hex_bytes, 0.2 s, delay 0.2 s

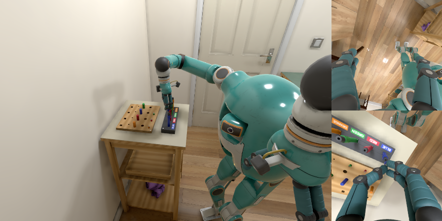R 4 509 802, 9 99 -6, 35 -9 -93, 0, tips 0 -7 145, 12 7 147, -12 5 146. L 203 322 186, 0 100 0, -26 0 97, 126, tips 0 75 145, 12 -74 147, -12 -74 147. Base. Camera 1525, 0 55 83, 100 1 0

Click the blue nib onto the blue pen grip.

7FB7FB838800800800FFF800800800800800800800800800800800800800800800000800800800800800800800800800800800800
